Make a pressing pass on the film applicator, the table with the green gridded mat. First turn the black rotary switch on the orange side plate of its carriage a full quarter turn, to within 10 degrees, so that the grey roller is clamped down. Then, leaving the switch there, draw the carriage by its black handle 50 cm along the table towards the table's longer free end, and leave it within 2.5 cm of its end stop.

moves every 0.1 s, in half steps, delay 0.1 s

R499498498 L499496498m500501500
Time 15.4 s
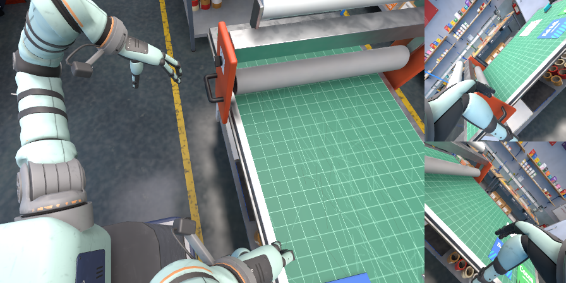C567 R518601241500600500598500520081t513490603i518589604m503590605e505552162 L468596330500600500402500480081t513510603i518411604m503411605e392599343

L499502504504502495500t500494501i500506501m500506500
L500512515510506486500t500489501i500511501m500512500
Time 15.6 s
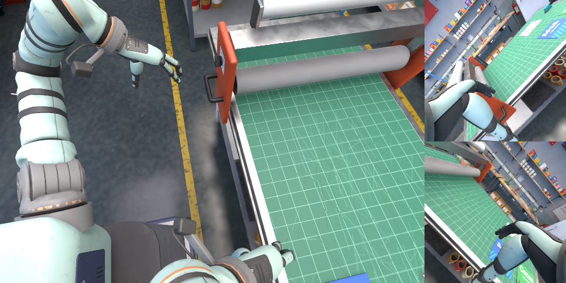C567 R518601241500600500598500520081t513490603i518589604m503590605e505552162 L469596330501600500402501481081t513510603i518411604m503411605e392599343

R497496497 L500522527516510475500t500488501i500512501m500512500
L501528538520514468500t500488500i500511500m500512500
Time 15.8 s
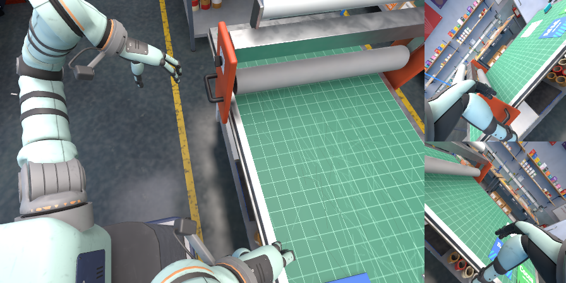C567 R518601241500600500598500520081t513490603i518589604m503590605e505552162 L469598333507600505402508484071t513503605i518420606m503419605e391603343

L502534544523518465500t500489500i500511500m500512500
L505538547526518462500t500488500i500511500m500512500
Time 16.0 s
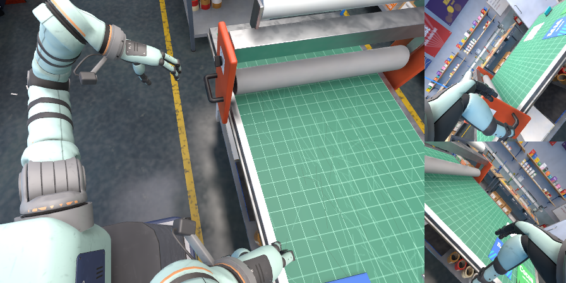C567 R518601241500600500598500520081t513490603i518589604m503590605e504552162 L470602338521597512403522491057t513496605i518426606m504426605e389614343

L507540548528518460500t500488500i500511500m500512500
L507540548528518460500t500489500i500511500m500511500e556654452
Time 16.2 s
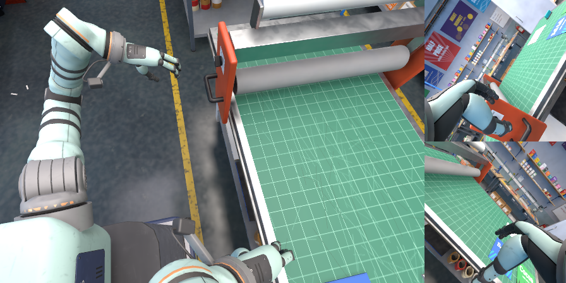C567 R518601241500600500598500520081t513490603i518589604m503590605e504552162 L471607344536591520407537501043t513489605i518433606m504433605e390629340

L508540550526518460500t500492500i500506500m500505500e578646439
L510542551526518460500t500497500i500504500m500504500
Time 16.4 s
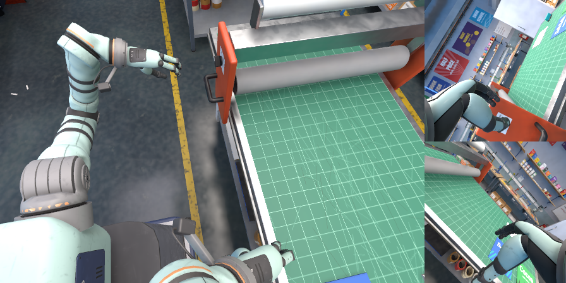C567 R518601241500600500598500520081t513490603i518589604m503590605e504552162 L472611350552582525414550512030t513482605i518440606m504440605e396646335

L513542550528518460500t500500499i500502500m500501500
L513542550528518460500t500494498i500507498m500504499
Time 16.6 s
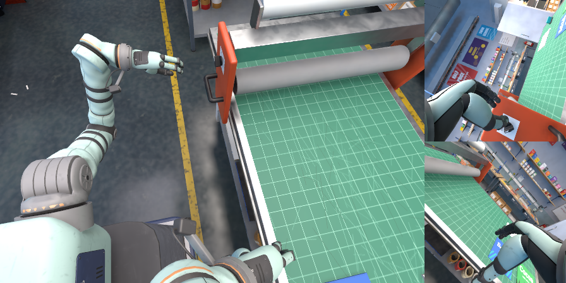C567 R518601241500600500598500520081t513490603i518589604m503590605e504552162 L474616356566570529425562523026t513480605i518441606m504441605e405660327

L514542552528518462500t500498500i500501500m500501500e587548450
L516542553528516462500t500495499i500503499m500502499
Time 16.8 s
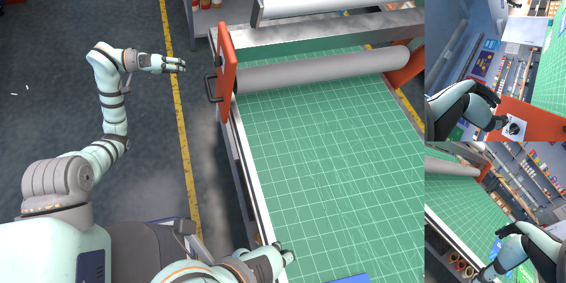C567 R518601241500600500598500520081t513490603i518589604m503590605e504552162 L476621362578555530437569535022t513478604i518445605m504443605e415669320

L521540550528516460500t500501501i500497501m500499501
L525538549528516460500m500499500
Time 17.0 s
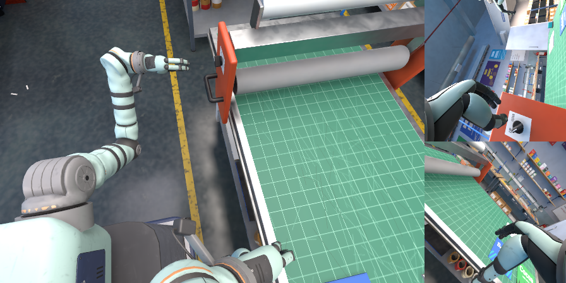C567 R518601241500600500598500520081t513490603i518589604m503590605e504552162 L479625368587540529451574546020t513477604i518445605m504444605e424672316

L531532544526516462500
L533526537525514466500i500499500
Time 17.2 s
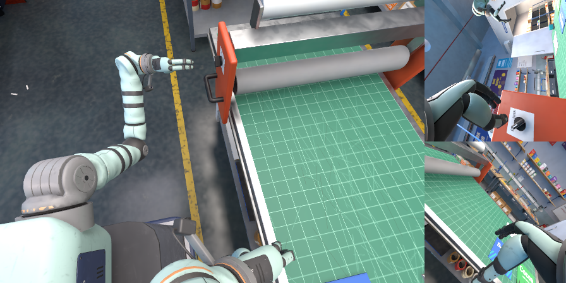C567 R518601241500600500598500520081t513490603i518589604m503590605e504552162 L483629373594522526466575557023t513478604i518443606m504443605e431672315

L531518528520510473500
L527508516514508481500e532476518
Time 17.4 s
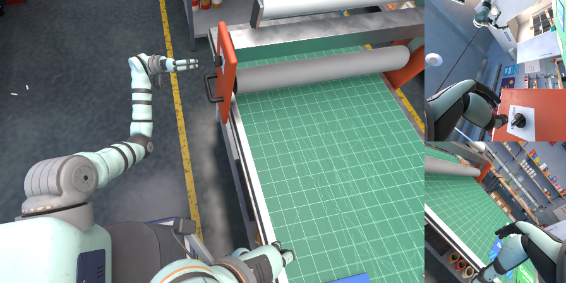C567 R518601241500600500598500520081t513490603i518589604m503590605e504552162 L487632377597508522479573565023t513479605i518443606m504443605e436669317

L517500505509504490500
hold
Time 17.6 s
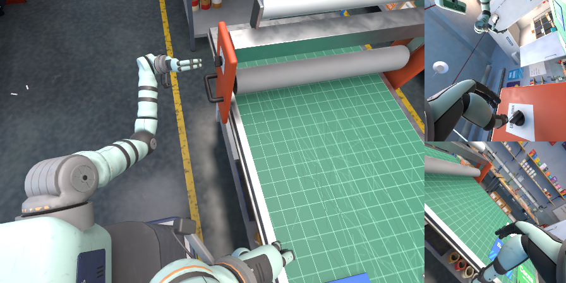C567 R518601241500600500598500520081t513490603i518589604m503590605e504552161 L490632379598500520486571569024t513479605i518442605m504443605e440666320

L499496498500500500500
hold
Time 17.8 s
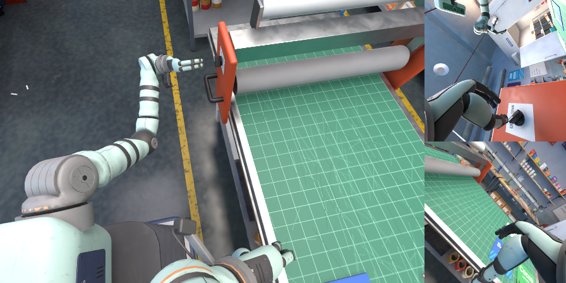C567 R518601241500600500598500520081t513490603i518589604m503590605e504552161 L490632379598500520486571570024t513479605i518442605m504443605e440666320

hold
L504496499
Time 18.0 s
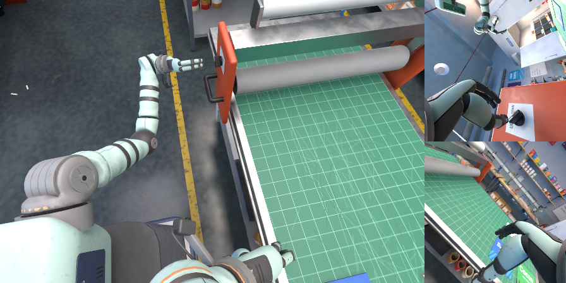C567 R518601241500600500598500520081t513490603i518589604m503590605e504552162 L490632379598500519486571569024t513479605i518442605m504443605e440666320

L514498502
L526500505
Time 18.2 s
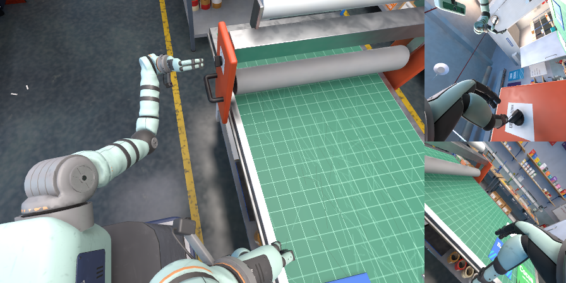C567 R518601241500600500598500520081t513490603i518589604m503590605e504552162 L491632379598500519486571569024t513479605i518442605m504443605e441666320

L532500505
L532498505
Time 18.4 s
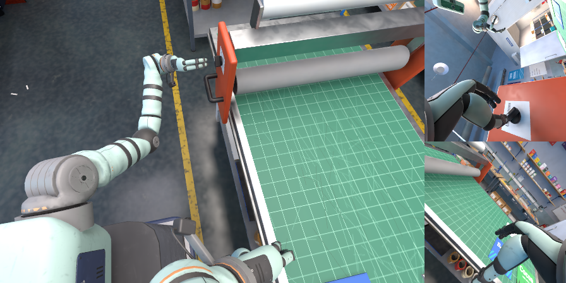C567 R518601241500600500598500520081t513490603i518589604m503590605e504552162 L495633380598500519486571569024t513479605i518442605m504443605e442665321

L532496505t500499500i500501500
L526496503t500494500i500506500m500504500
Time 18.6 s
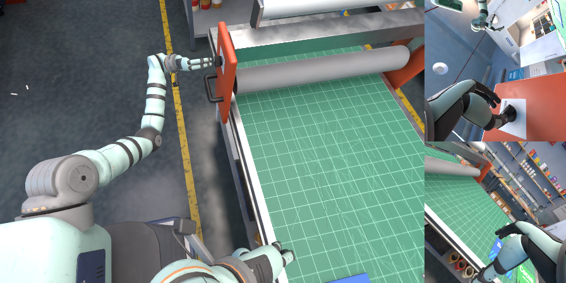C567 R518601241500600500598500520081t513490603i518589604m503590605e504552162 L498633381598500519487571569024t513479605i518442605m504443605e445663321

L518496501
L511496499t500495500i500506500m500504500
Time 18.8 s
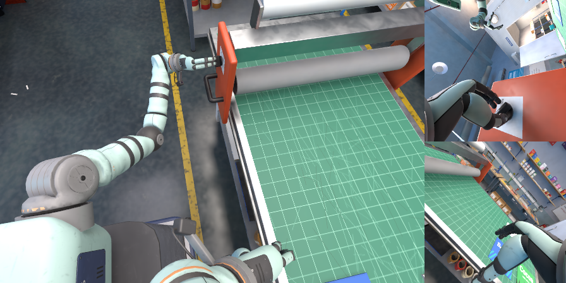C567 R518601241500600500598500520081t513490603i518589604m503590605e504552162 L501633382598500519486571569018t513476605i518445606m504444605e447662322

Lt500495500i500506500m500505500
L499496498t500495500i500506500
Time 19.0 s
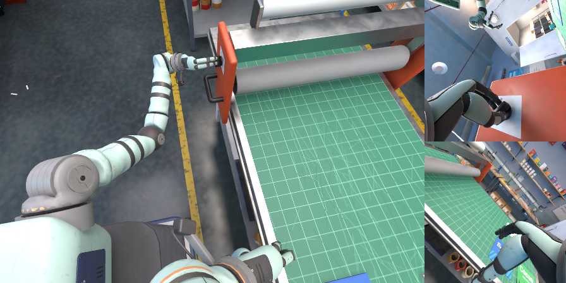C567 R518601241500600500598500520081t513490603i518589604m503590605e504552162 L502633382598500519486571569013t513473605i518449606m504447605e447661322

Lt500495500i500501500m500505500
Lt500495500i500500499m500505500
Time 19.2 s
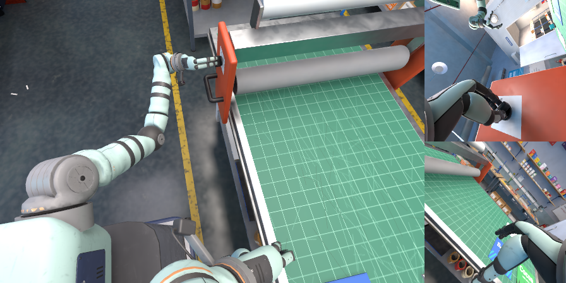C567 R518601241500600500598500520081t513490603i518589604m503590605e504552162 L502633382598500520486571569008t513470605i518450606m504449605e448661322

Lt500497499i500505499m500501500
Lt502483492i499516494m500505497
Lt504470483i498525489m500511494
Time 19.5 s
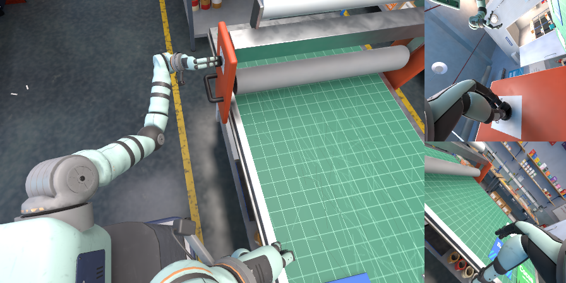C567 R518601241500600500598500520081t513490603i518589604m503590605e504552162 L502633382598500520486571569006t513469605i518450606m504450606e448661322

L499496498510500503500t505464477i497529484m501514492
L498496499526500505500m501513493
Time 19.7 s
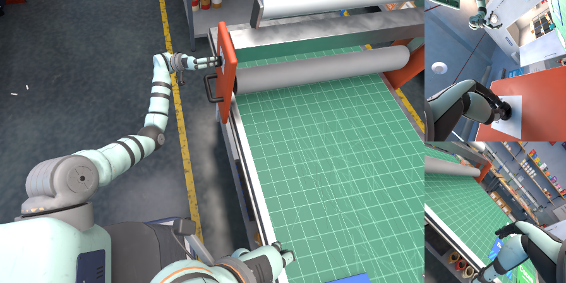C567 R518601241500600500598500520081t513490603i518589604m503590605e504552162 L503633382598500520486571569003t513467604i518452606m503451605e448661322

L498498499543500508500
L497498497559498511500
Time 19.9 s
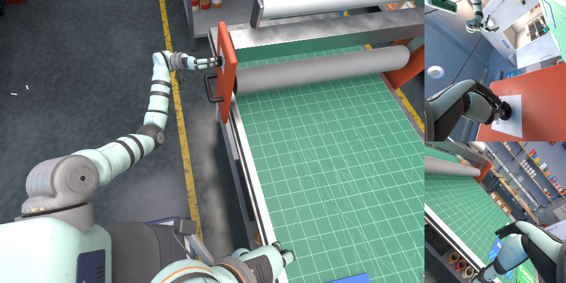C567 R518601241500600500598500520081t513490603i518589604m503590605e504552162 L503633382598500519485560578002t514467604i518452606m504452605e446659325

L499498498575498516500e494474527
L499498498587500517500
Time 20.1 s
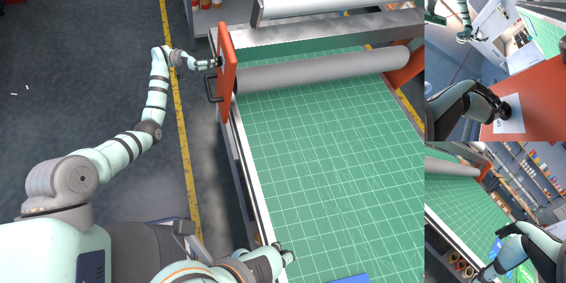C567 R518601241500600500598500520081t513490603i518589604m503590605e504552162 L502633382598500520482545587003t513467604i518452606m504452605e445658326

L499498498591500518500
L498498499592500519500
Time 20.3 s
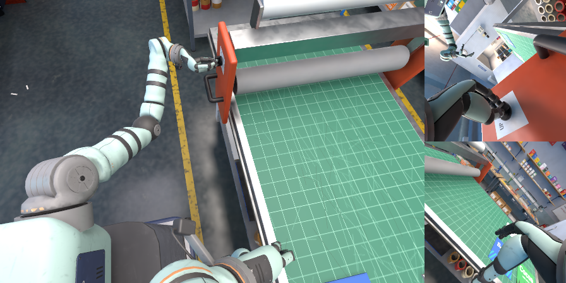C567 R518601241500600500598500520081t513490603i518589604m503590605e504552162 L502633382598500520480514597003t513467604i518452606m504452605e444655329

L498498499592500519500e489496509
L498498499592500519500e485504502
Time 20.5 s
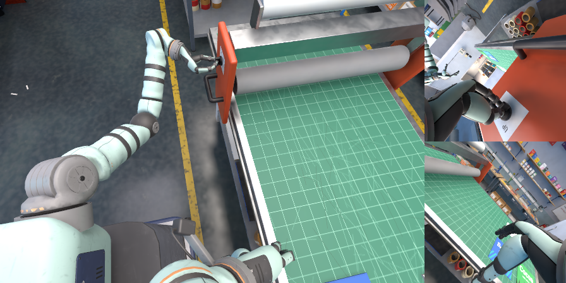C567 R518601241500600500598500520081t513490603i518589604m503590605e504552162 L503633382598500520481478596003t513467604i518452606m504452605e443654331

L498498499587500517500
L498500499577500514500e499512489
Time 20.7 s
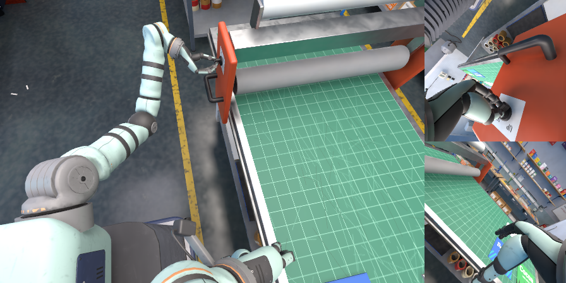C567 R518601241500600500598500520081t513490603i518589604m503590605e504552162 L503633382598500520484445582003t512467604i518452606m504452605e442654331

L498500499563500512500
L498498499547500510500t505465479i498527485m500510495
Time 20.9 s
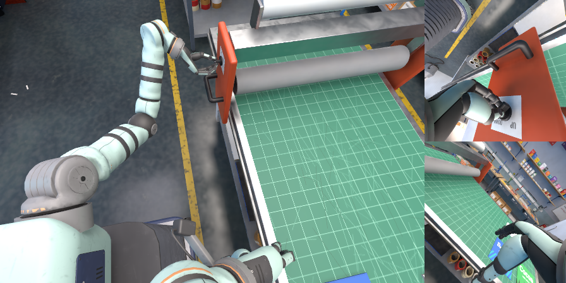C567 R518601241500600500598500520081t513490603i518589604m503590605e504552162 L503633382598500520488422562002t513467604i518452606m504453604e441655330

L498500501529500506500t501482492i499514494m500504498
L496500501512498501500t498500500i501500500m500498501
